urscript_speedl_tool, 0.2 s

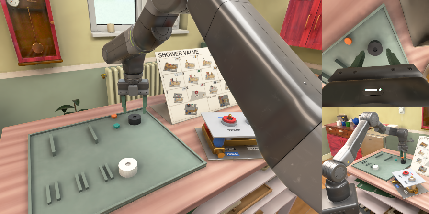R -93 355 675, 0 100 -1, 100 0 7, 64. Base. Camera 418, 1 45 89, 100 -3 0

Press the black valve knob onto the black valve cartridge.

speedl(in_tool([0.002, -0.009, 0.016, -0.01, 0.02, 0.00]), a=5)
rq_move(107)
set_base([0.000, 0.000, 0.00])
